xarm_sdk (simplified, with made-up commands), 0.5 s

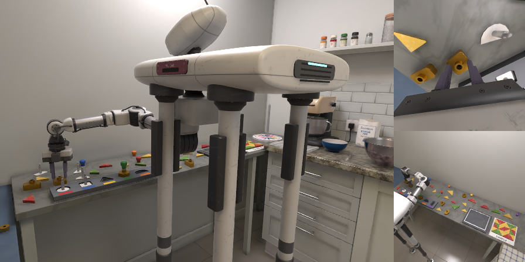R 673 369 903, 0 1 -100, -36 -93 -1, 37. Base. Camera -514 539 1320, 76 -62 -19, -63 -78 2
arm.set_servo_cartesian([672.7, 369.4, 903.2, -179.6, 0.3, -21.2])
arm.set_gripper_position(286)
base.move(0.0, 0.0, 0.0)

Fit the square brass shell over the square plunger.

arm.set_servo_cartesian([672.8, 369.9, 903.7, -179.5, 0.3, -21.2])
arm.set_gripper_position(0)
base.move(-0.2, -0.1, 0.0)
